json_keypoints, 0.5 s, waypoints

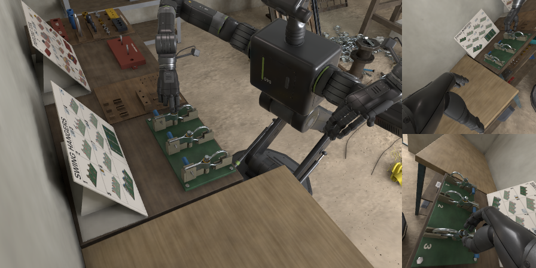R 452 -189 87, -1 -1 -100, 58 81 -1, 18, tips 15 31 124, 24 63 126, 6 63 125, -10 41 66, -22 40 59. L 326 366 312, 0 0 -100, -87 49 0, 96, tips 15 12 123, 21 -106 124, 4 -106 125, -13 -107 122, -28 -104 102. Base. Camera 999 546 861, -48 -52 -71, -75 67 2
{"right": {"points": [452.9, -188.5, 206.9, 441.1, -204.8, 87.1, 463.1, -174.1, 86.8], "thumb": [14.7, 30.6, 124.0], "index": [23.6, 63.2, 125.6], "middle": [6.2, 63.4, 125.2], "ring": [-9.7, 40.7, 65.8], "little": [-21.6, 39.6, 59.5]}, "left": {"points": [326.0, 365.7, 431.7, 275.1, 394.3, 311.9, 376.3, 337.4, 311.6], "thumb": [15.1, 12.0, 123.1], "index": [21.1, -105.7, 124.2], "middle": [4.0, -106.2, 125.3], "ring": [-12.5, -106.9, 121.5], "little": [-28.1, -104.4, 102.2]}, "base": [0.0, 0.0, 0.000]}

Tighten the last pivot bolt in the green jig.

{"right": {"points": [455.1, -189.8, 206.2, 460.9, -207.3, 86.1, 448.1, -172.1, 86.2], "thumb": [14.8, 31.2, 124.0], "index": [24.1, 63.6, 125.5], "middle": [6.2, 64.2, 125.3], "ring": [-9.7, 40.8, 65.2], "little": [-21.9, 39.7, 59.1]}, "left": {"points": [326.4, 365.6, 431.6, 275.6, 394.2, 311.8, 376.7, 337.4, 311.4]}, "base": [0.0, -0.1, 0.000]}
